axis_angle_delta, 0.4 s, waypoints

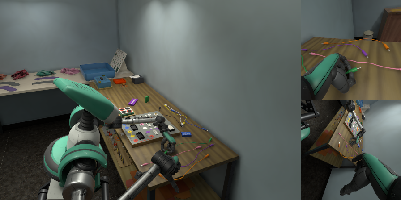R 438 -291 1005, 42 -4 -90, 9 100 0, 67, tips 15 -9 124, 15 102 125, 6 44 74, -10 40 66, -22 39 59. L 539 123 800, -33 -34 -88, -72 69 1, 0, tips 18 -36 105, 19 -56 107, 6 -44 63, -10 -42 56, -22 -42 51. Base. Camera 191 -930 1667, 20 89 -41, 97 -22 0

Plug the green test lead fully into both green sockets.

right position: 0.0 0.0 0.0; gripper: 3.9; thumb: 0.0 1.9 -0.8; index: 0.1 -2.1 -1.2; middle: 0.0 0.0 0.0; ring: 0.0 0.0 0.0; little: 0.0 0.0 0.0
left position: 0.4 -0.2 6.9; rotation: -0.67 -0.74 0.08 8.8; thumb: 0.0 -0.7 -0.3; index: 0.1 0.7 -0.4; middle: 0.0 -0.1 0.0; ring: 0.0 -0.1 -0.1; little: 0.0 0.0 0.0
